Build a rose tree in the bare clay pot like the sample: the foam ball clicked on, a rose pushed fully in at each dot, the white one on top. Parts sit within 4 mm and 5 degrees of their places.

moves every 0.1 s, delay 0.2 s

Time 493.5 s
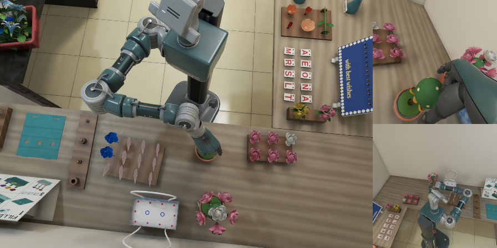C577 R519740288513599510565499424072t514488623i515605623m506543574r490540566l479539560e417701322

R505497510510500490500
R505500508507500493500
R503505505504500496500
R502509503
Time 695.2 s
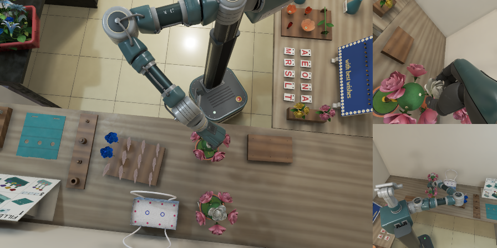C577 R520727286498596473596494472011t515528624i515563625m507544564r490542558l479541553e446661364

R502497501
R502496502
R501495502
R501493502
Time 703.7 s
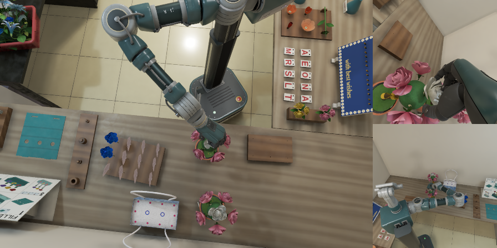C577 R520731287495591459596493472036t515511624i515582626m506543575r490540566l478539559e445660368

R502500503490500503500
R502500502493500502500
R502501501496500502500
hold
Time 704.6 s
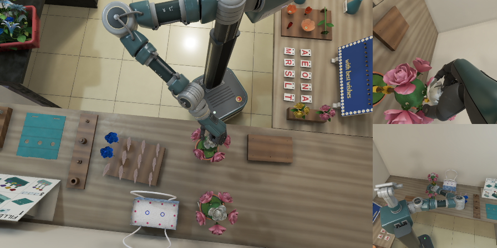C577 R520731288490583445596494473036t515511624i515582626m506543575r490540566l478539559e445663372

R502485507500499500500
R498479510500497499500
R492476514500495500500e498479523
R485478515500492500500e500478526
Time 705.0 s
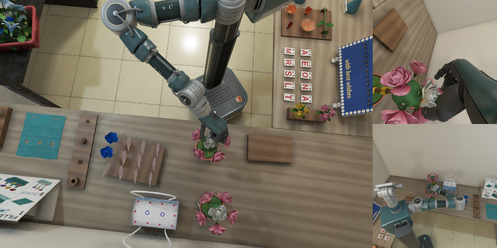C577 R520726290491583445596494474043t515507624i515587626m506543575r490540566l478539559e444660375

R479484513500491500500e499490531
R476487511500490500500e499508534
R472486514500487500500
R466484518500483500500
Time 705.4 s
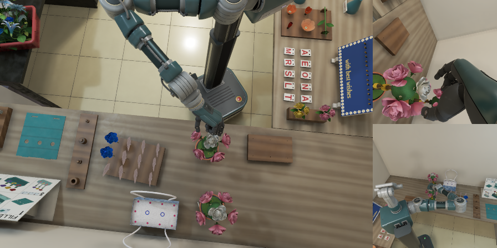C577 R513718295496583444599494484043t515507624i515587626m506543575r490540566l478539559e444656388

R465482519500482499500
R469483517500484499500
R476487512500488500500
R483492508501491500500
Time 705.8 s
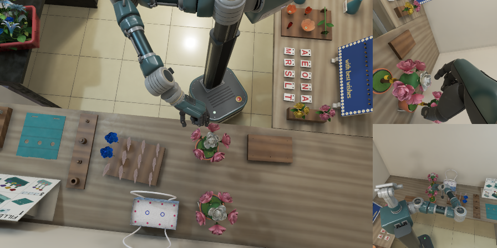C577 R498710302510583445599493508043t515507624i515587626m506543575r490540566l478539559e445666401

R491496504501495500500
hold
hold
hold
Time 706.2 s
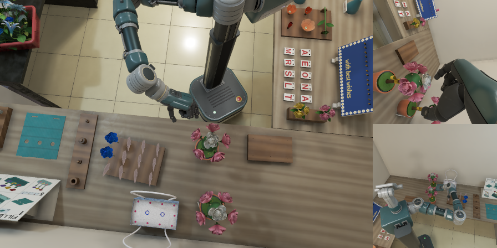C577 R493708305515583446598493517043t515507624i515587626m506543575r490540566l478539559e445668403

hold
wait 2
R502500499
hold
hold
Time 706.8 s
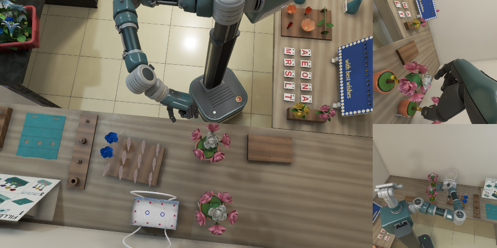C577 R493708305515583446598493516043t515507624i515587626m506543575r490540566l478539559e445667402

hold
hold
hold
hold
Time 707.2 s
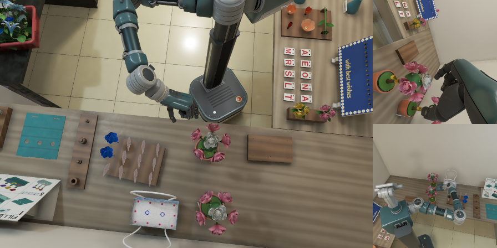C577 R493708304515583446598493516043t515507624i515587626m506543575r490540566l478539559e445667402

hold
hold
hold
hold
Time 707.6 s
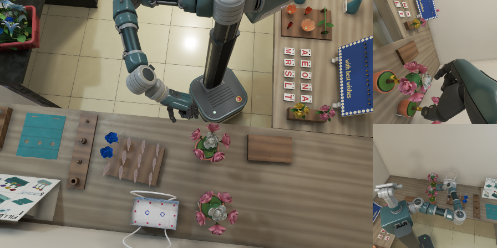C577 R493708304515583446598493516043t515507624i515587626m506543575r490540566l478539559e445667402

done
